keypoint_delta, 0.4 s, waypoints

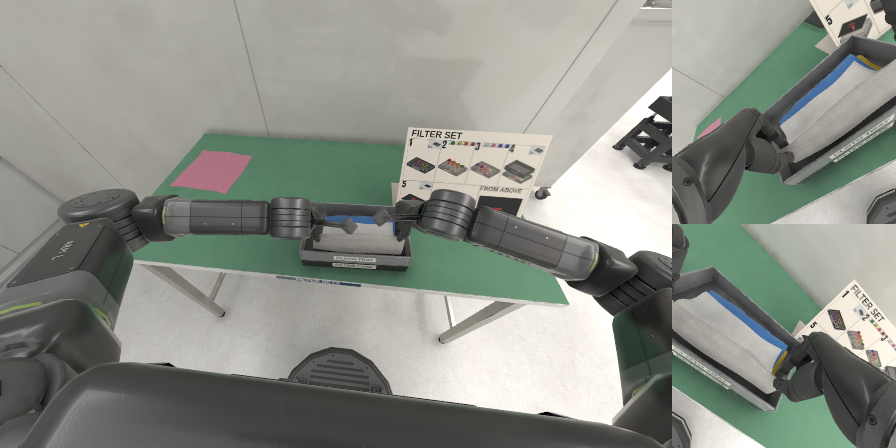R 164 477 340, 0 100 0, -2 0 100, 0, tips 15 34 125, 18 46 124, 6 45 63, -10 43 56, -22 42 51. L -49 499 348, 0 100 0, -15 0 -99, 0, tips 15 -37 125, 17 -52 126, 7 -45 63, -10 -43 56, -22 -41 51. Base. Head 6 52. Camera 628, 0 79 61, 100 0 0

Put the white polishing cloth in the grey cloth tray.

R500524533501499500501499500t502523492i503481490m500499500r500500500l500500500 L500514525501501496502501505t503476490i505525489m500500500r500501500l501501501 B500500500 E501500
